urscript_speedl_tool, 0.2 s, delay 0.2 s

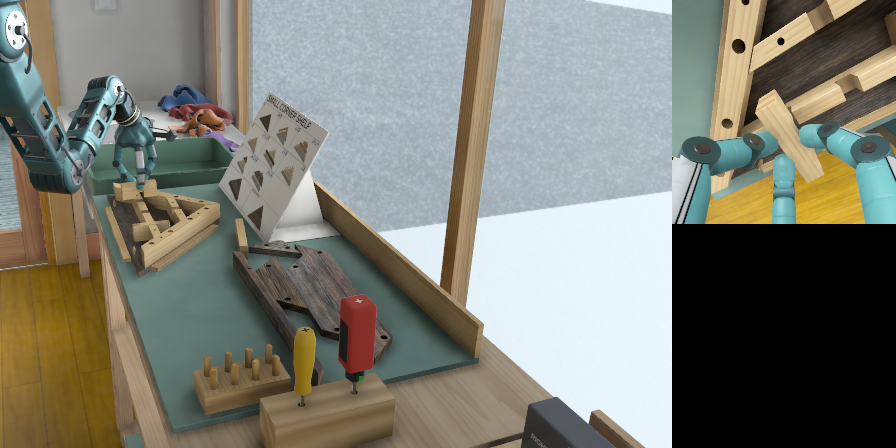R -460 612 1663, 0 100 0, -59 0 -81, 17, tips 0 -14 150, 20 12 152, -11 6 149. Base. Camera 725, 2 39 92, 100 -4 0

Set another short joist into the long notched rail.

speedl(in_tool([-0.008, -0.007, 0.026, -0.11, 0.10, 0.03]), a=5)
rq_move(251)
set_thumb([0.000, 0.000, 0.000])
set_index([0.000, 0.000, 0.000])
set_middle([0.000, 0.000, 0.000])
set_base([0.000, 0.000, 0.00])
